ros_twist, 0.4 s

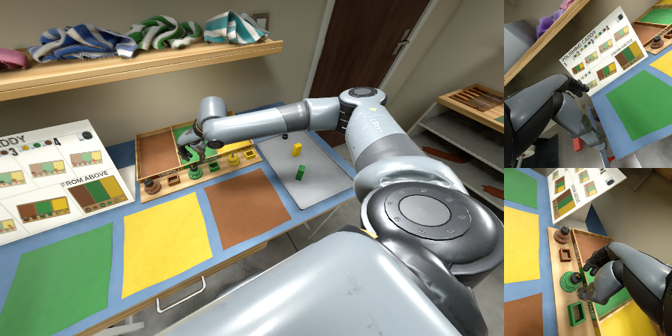R 579 -23 931, 0 1 -100, 66 75 1, 35, tips 16 21 123, 26 72 125, 6 72 125, -13 40 66. L 320 567 1105, 1 0 -100, -100 1 -1, 96, tips 17 13 122, 29 -106 123, 6 -107 125, -18 -107 121. Base. Head -26 52. Camera 118 -33 1391, 56 -27 -78, -44 -90 0

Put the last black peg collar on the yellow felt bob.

right_twist: {linear: {x: -0.017, y: -0.096, z: 0.003}, angular: {x: 0.00, y: 0.00, z: -0.67}}
right_gripper: {position: 0.037}
right_thumb: {thumb_x: 0.000, thumb_y: -0.003, thumb_z: 0.000}
right_index: {index_x: 0.000, index_y: 0.000, index_z: 0.000}
right_middle: {middle_x: 0.000, middle_y: 0.000, middle_z: 0.000}
right_ring: {ring_x: 0.001, ring_y: -0.001, ring_z: 0.003}
left_twist: {linear: {x: 0.000, y: 0.000, z: 0.000}, angular: {x: 0.00, y: 0.00, z: 0.00}}
left_gripper: {position: 0.096}
left_thumb: {thumb_x: 0.000, thumb_y: 0.000, thumb_z: 0.000}
left_index: {index_x: 0.000, index_y: 0.000, index_z: 0.000}
left_middle: {middle_x: 0.000, middle_y: 0.000, middle_z: 0.000}
left_ring: {ring_x: 0.000, ring_y: 0.000, ring_z: 0.000}
cmd_vel: {linear: {x: 0.000, y: 0.000}, angular: {z: 0.000}}
head: {pan: 0.00, tilt: 0.00}
